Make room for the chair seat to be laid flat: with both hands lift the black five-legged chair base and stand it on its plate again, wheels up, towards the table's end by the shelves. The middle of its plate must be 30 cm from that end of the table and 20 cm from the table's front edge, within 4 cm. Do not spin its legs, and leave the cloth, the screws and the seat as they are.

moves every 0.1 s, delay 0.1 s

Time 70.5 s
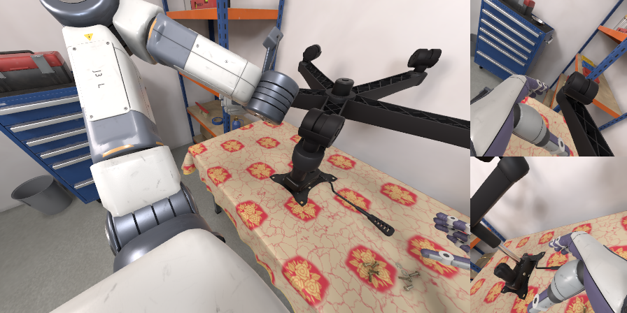C542 R610584281445539574580499560096t515488623i521606624m504606625r487607622l472604602e597618168 L513544367533540585594496466096t515512623i521394624m504394625r487393622l472396602e448500332 E555542

hold
E490499
E466497
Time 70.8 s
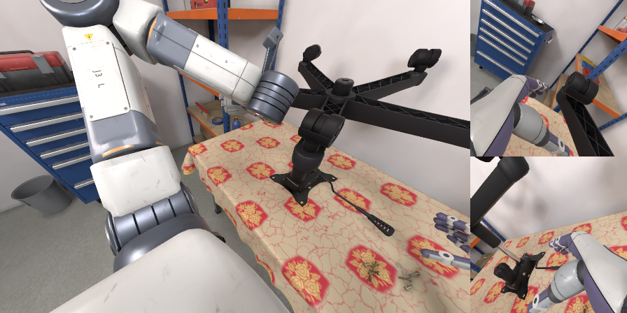C542 R610584282445539574580499561096t515488623i521606624m504606625r487607622l472604602e598618169 L512544367532540585594496466096t515512623i521394624m504394625r487393622l472396602e447500332 E554541

E433495
E402493
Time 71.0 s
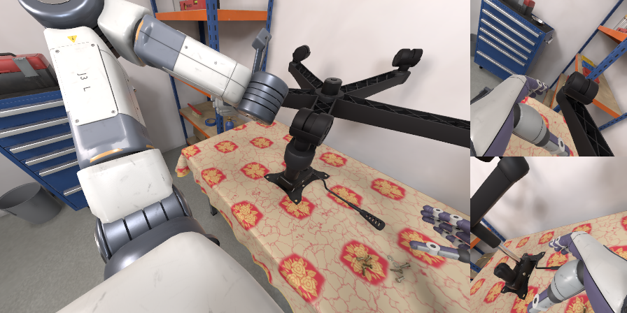C541 R603585293437539567572499569096t515488623i521606624m504606625r487607622l472604602e604618179 L496544367523540589597496477096t515512623i521394624m504394625r487393622l472396602e435500324 E548541

E382491
E376491
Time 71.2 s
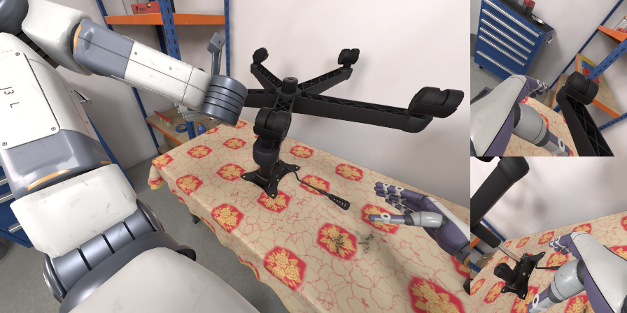C540 R583585315422539549553499585096t515488623i521606624m504606625r487607622l472604602e612619204 L462545360500540591600496502096t515512623i521394624m504394625r487393622l472396602e413500304 E534540

E387492
E412494
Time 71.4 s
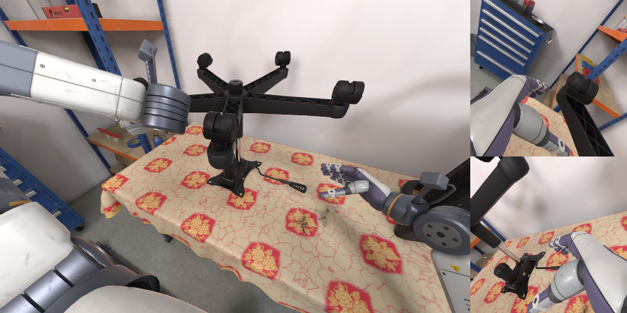C539 R557586332412539527529499596096t515488623i521606624m504606625r487607622l472604602e614619233 L428545343476540588596496528096t515512623i521394624m504394625r487393622l472396602e396501277 E519539

E447496
hold
